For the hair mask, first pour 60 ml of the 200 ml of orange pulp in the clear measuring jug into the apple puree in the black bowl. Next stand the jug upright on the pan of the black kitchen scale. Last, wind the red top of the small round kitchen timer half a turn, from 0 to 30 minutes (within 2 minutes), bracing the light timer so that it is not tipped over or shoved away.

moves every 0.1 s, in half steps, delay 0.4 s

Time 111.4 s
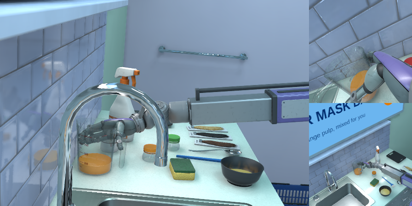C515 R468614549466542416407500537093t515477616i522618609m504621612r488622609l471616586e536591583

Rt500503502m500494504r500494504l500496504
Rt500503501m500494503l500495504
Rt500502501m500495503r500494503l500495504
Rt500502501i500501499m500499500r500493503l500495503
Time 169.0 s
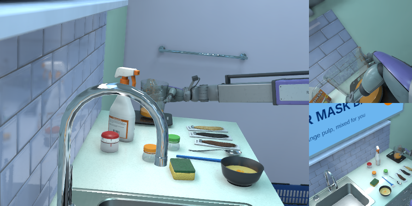C515 R509608686433522429426490566093t516487622i520614614m503605622r487603620l472599600e581596687

hold
Rt496532501i500480506
hold
Rt498524503i500485506m501489502r501497501
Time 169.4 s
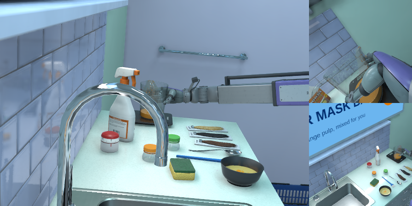C515 R509609686433522429426490566093t517487622i521614614m503605622r487603620l472599600e581598687

Rt499508501i500496502m500496500r500499500
Rt500499500i500501500m500501500r500501500
Ri499500500l500501500
Rt499500499i499500499m500501499r500501500
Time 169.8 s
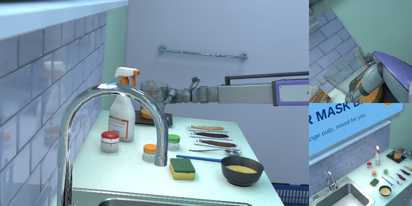C515 R509609686433522429426490567093t517487622i521613614m504605622r487603620l472599600e581598687

Rt499500499i499500499m500501499r500501500l500502499
Rt499498498i500502498m500503498r500503499l500503498
Rt499494496i500505496m500507496r500509495l500506496
Rt500491495i500507495m500510494r500512493l500510493
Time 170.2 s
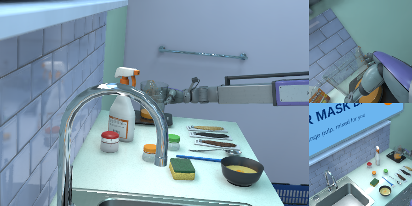C515 R509609686433522429426490567093t518484621i521616613m504607622r487604620l472599600e581598687

R502498499t499490495i500508493m500512492r500513491l499513489
Rt498492493i500507493m500510493r500513491
Rt499496495i501503496m500507495r500508494
Ri501500500l499505495
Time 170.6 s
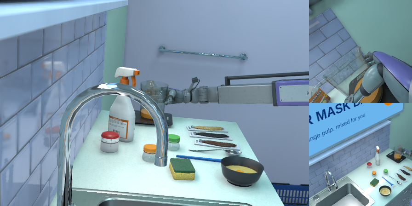C515 R509609686433522429426490567093t517482619i521618610m504610620r487608618l472602598e581598688

Ri500498502
Rt503499498i500497503
Rt501499499
hold
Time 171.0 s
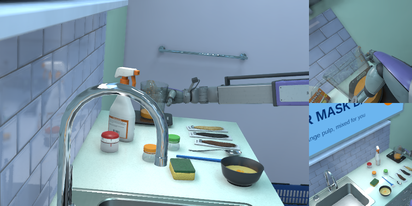C515 R509609686433522429426490567093t512473614i521626603m504623611r487624607l471615587e581598687

hold
hold
hold
hold
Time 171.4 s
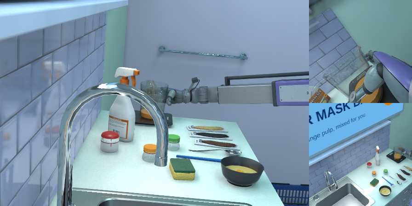C515 R509609686433522429426490566093t515471610i521623606m504624610r487625607l470618584e581598687

hold
R516490511r500501499
R531484527t500499499i500501499m500501499l500501499
R547474547
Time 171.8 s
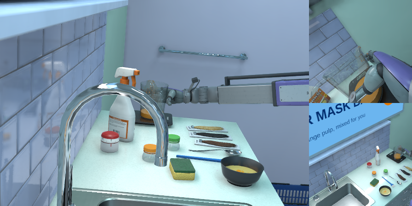C515 R509609686433522429426490566093t515470610i521623606m504624610r487625607l470618584e581598687

R557466557
R564454549505498496500
R567442531511498491500t499502501i500499501m500498501r500498502l501498502
R562430495521498484500m500499500
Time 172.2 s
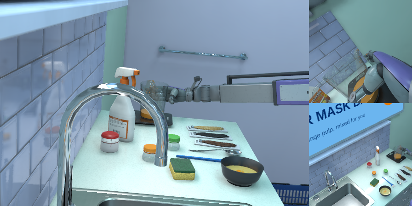C515 R513608689433522429426490567093t515470610i521624605m504625610r487625606l470619584e583597689

R556422464527500479500t500506504i500497502m500498501r500495504l501496504
R545422437530500477500t500501502m500498502r500497502l500499502
R536428422532498476500t500503505i500495504m500496504r500495503l501498502
R525436408532496476500t500503503r500495504l501497503
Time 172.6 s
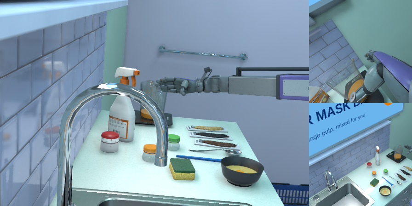C515 R523600698434526429425490566093t515470609i521624605m504625609r487625606l470619584e593588697

R516444397531494478500t500506503i500496504m500495504l501495505
R506458390530494480500t500508503i500496503m500495504r500496503l500497503
R497468386528492481500t500509504i500494504m500494504r500494504l500496503
R491478381527490482500i500494504m500495504r500494504l500495504
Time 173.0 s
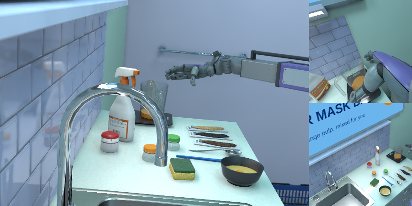C515 R533585686442553438423489563093t515474614i521620608m504621612r487620610l471615587e601567685

R488488380525490483500t500505502i500494504m500494504r500494503l500494504
R485496383523490484500t500504502i500495503m500495503r500493503l500495504
R483502384523490484500t500505502i500495503m500494503r500493503l500495504
R481508383523490484500t500505502i500495503m500494503r500496502l500496503
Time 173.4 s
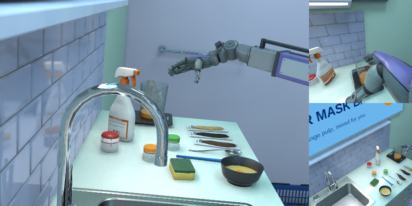C515 R535578667451570448420488558093t515482619i521615612m504616617r487615614l471611591e602551663

R479514382523490487500t500506501i500494503m500495502r500497501l500495503
R479518385521490488500t500506500i500495502m500495501r500495500l500496502
R476522384523490490500t500501500i500495502m500495500
R472522388522488493500t500502500m500495500r500496500l500498501
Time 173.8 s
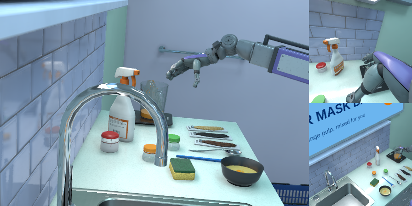C515 R532578644463583458415488551093t515488621i521608617m504609621r487606619l471605596e597545641

R467526389524488494500t500505500i500497501m500495500r500496500l501497502
R462528393522488496500t500505500i500496501m500495500r500496500
R455530396522488496500t500504500i500496501m500495500r500496500l500497502
R444532404520486497500t500503500i500496501m500496500l500498501
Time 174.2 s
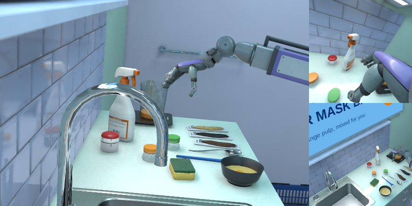C515 R527583618474593472410487542092t515494622i521601620m504602623r487600620l471599600e591544619

R434534415519484498500i500499500l500498501
R419534434518484497500t500504500i500506498m500498500r500499500
R405534455515486493500t500511500i500499500m500496500
R394534474512486493500t499500500i500497501m500499500
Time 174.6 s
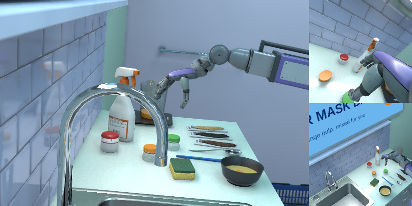C515 R520588599479596484407485534082t515499622i521597621m504596623r488596620l472596601e583547599

R393534482511486491500t500497500m500501500
R398534493509486493500
R407532504508486494500m500501500
R425532520505488496500
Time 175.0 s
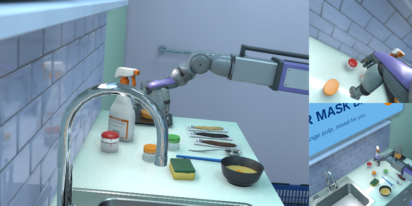C515 R501596585484599495403485521073t515507622i521597621m504592623r488594620l472594602e566552586

R442528532502490499500
R459520535501492502500
R472514526500492503500
R488506514
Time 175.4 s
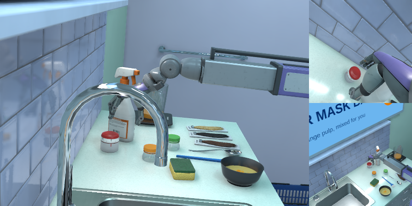C515 R482604583490599501401490510077t515502622i521594622m504594623r488594620l472594602e542556584

R498500507
hold
hold
hold
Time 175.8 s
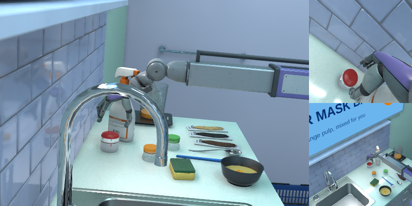C515 R474608588490599501401490505077t515502622i521594622m504594623r488594620l472594602e532560590

R500514497500494500500
R498532494500488500500
R495544494500486500500
R496542495500488500500
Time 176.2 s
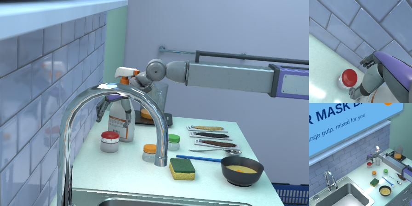C515 R473608589489599500401489504077t515501622i521594622m504594623r488594620l472594602e531561591

R499538498
R503528500
R503516500
hold
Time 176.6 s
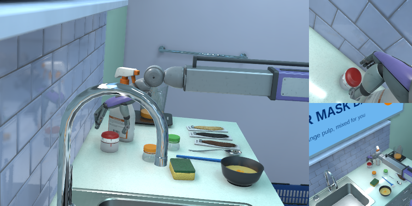C515 R472615588490599500401490497077t515501622i521594622m504594623r488594620l472594602e530565592

R503498500
hold
hold
Rt500503500i500497501m500496500r500497500l500497501
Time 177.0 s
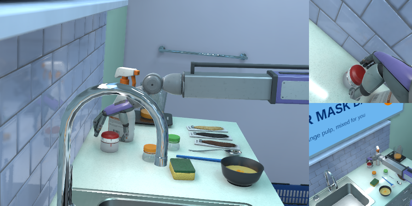C515 R472621588490599500401490495077t515501622i521594622m504594623r488594620l472594602e530571592

Rt500505500i500495501m500495500r500496500l500496502
Rm500495500r500496500l500497501
Rt500504500i500495501m500495500r500496500
Ri500495500m500495500r500496500l500497501
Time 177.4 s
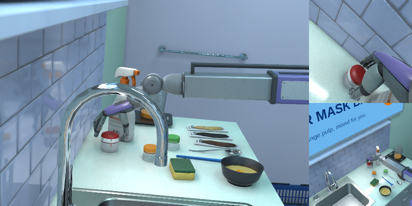C515 R472621588490599500401490495077t515502622i521594622m504593623r488594620l472594602e530571592

Rt500502500m500495500r500496500l500496501
Rt500502500i500497500m500495500r500496500
Rt500503500i500495500m500495500r500495500
Rt500503500i500494500m500495500r500495500l500501500
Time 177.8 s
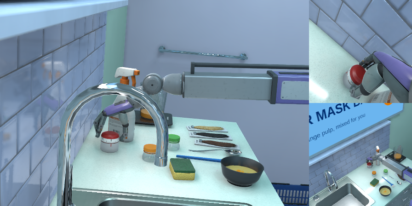C515 R472621588490599500401490495067t515506622i521588623m504588623r488590620l472590604e530571592

Rt500499500i501500500m500495500r500495500l500502500
Rt500507499i500498500m500499499r500494500l500499500
Rt501520497i500492500m500497499l500495501
Rt502531493i499484499m500493498l500492502
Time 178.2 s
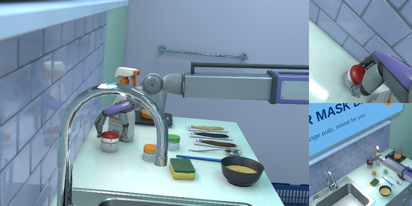C515 R472621588490599500401490495058t515509622i521583623m504581623r488584620l472586605e530571592

Rt502531493i499481499m500490498l500493502
Rt502531493i499479498m500487498r500499500l501494501
Rr500498500
Rt502530492
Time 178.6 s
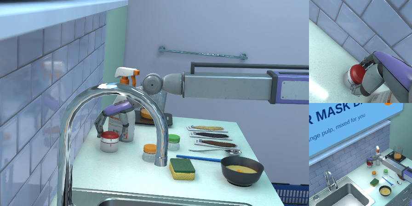C515 R472621588490599500401490495056t515512622i521583623m504581623r488577620l472584605e530571592

Rt502531492
hold
hold
R501504502
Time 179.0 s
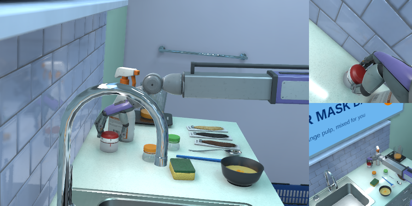C515 R472620588490599500401490495054t515512622i521583623m504581623r488576620l473577607e530571592

R501510502
R503514500
R503518500
R501518502500506500500
